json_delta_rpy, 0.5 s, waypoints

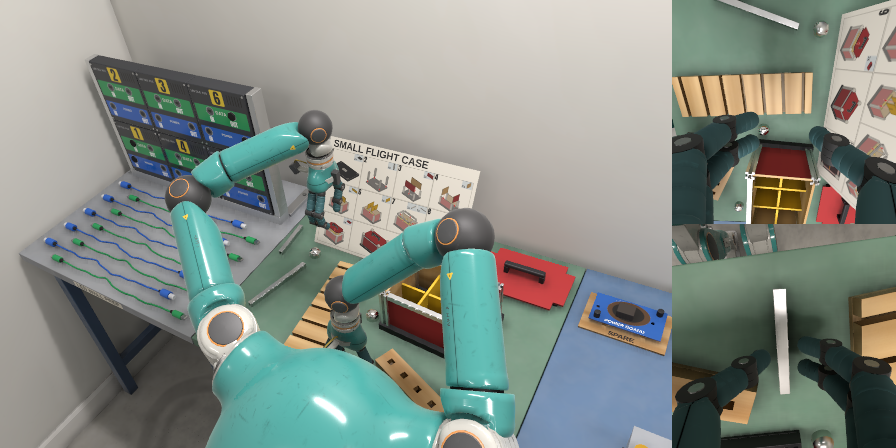R 282 129 41, 1 5 -100, 8 100 5, 24, tips 0 -21 146, 12 20 147, -12 20 147. L 499 290 248, 0 0 -100, 100 0 0, 44, tips 0 31 145, 12 -30 147, -12 -30 147. Base. Camera -337 -371 1124, 60 47 -65, 52 -84 -12

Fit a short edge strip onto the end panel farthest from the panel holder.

{"right": {"position": {"x": 0.0, "y": 0.1, "z": -23.5}, "thumb": {"thumb_x": 0.0, "thumb_y": 0.0, "thumb_z": 0.1}, "index": {"index_x": 0.0, "index_y": 0.1, "index_z": 0.1}, "middle": {"middle_x": 0.0, "middle_y": 0.6, "middle_z": 0.1}}, "left": {"position": {"x": 0.3, "y": 0.0, "z": -0.1}, "thumb": {"thumb_x": 0.0, "thumb_y": 0.1, "thumb_z": 0.0}, "index": {"index_x": 0.0, "index_y": -0.1, "index_z": -0.1}, "middle": {"middle_x": 0.0, "middle_y": -0.1, "middle_z": -0.1}}}
